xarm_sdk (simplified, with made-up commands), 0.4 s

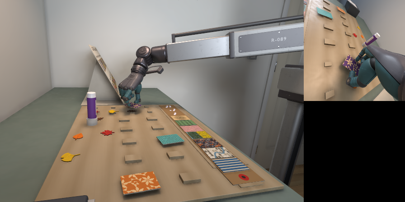R 693 -303 891, 2 2 -100, 75 66 3, 16, tips 17 22 105, 17 74 105, 7 33 76, -8 30 69, -17 31 61. Base. Camera 880 365 1100, -37 -89 -26, -93 36 5
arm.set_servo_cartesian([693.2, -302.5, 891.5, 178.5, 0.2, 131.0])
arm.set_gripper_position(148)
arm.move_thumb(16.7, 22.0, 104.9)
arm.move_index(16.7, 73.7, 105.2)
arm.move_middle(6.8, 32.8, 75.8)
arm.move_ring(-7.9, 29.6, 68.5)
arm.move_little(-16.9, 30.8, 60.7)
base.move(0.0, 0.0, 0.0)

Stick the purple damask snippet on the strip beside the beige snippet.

arm.set_servo_cartesian([629.8, -271.3, 892.0, 178.1, -0.2, 148.2])
arm.set_gripper_position(12)
arm.move_thumb(16.4, 25.3, 104.5)
arm.move_index(17.7, 70.4, 103.8)
arm.move_middle(6.7, 32.7, 75.6)
arm.move_ring(-8.1, 29.6, 66.9)
arm.move_little(-16.2, 30.9, 61.4)
base.move(0.0, 0.1, 0.0)
